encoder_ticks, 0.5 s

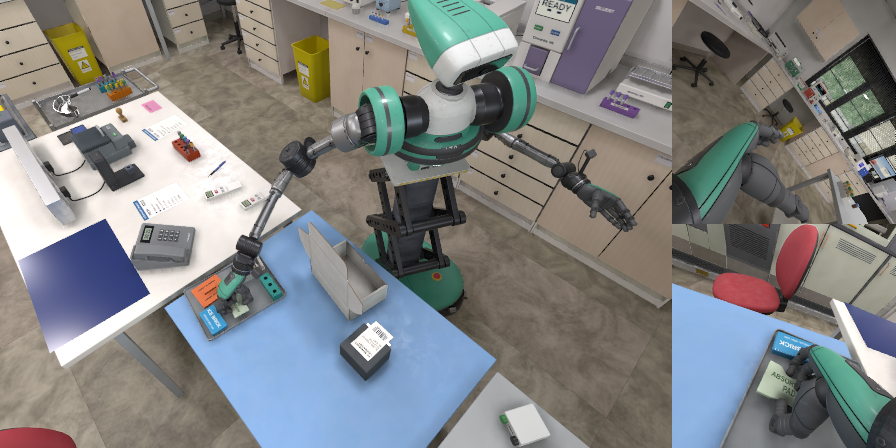R joints -32 45 39 79 40 -39 54, 276 -724 0, 26 8 -96, 28 -96 -1, 20, tips 16 22 106, 17 71 107, 6 44 67, -10 41 60, -21 40 54. L joints -36 14 34 130 50 -14 77, 406 420 223, 90 -44 -6, -43 -89 15, 96, tips 15 12 123, 21 -106 124, 4 -106 125, -13 -107 122, -28 -104 102. Torso joints 242. Base. Camera 922 -552 1070, -64 15 -75, 26 97 -2
1686,2558,2487,2950,2503,1610,2660,20,16,22,106,17,71,107,6,44,67,-10,41,60,-21,40,54,1637,2209,2440,3529,2620,1887,2927,96,15,12,123,21,-106,124,4,-106,125,-13,-107,122,-28,-104,102,242,0,0,2048

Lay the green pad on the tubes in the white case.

1653,2548,2542,3011,2498,1555,2685,16,17,25,106,17,68,107,6,44,68,-10,42,60,-22,41,55,1637,2209,2440,3529,2620,1887,2927,96,15,12,123,21,-106,124,4,-106,125,-13,-107,122,-28,-104,102,242,0,0,2048
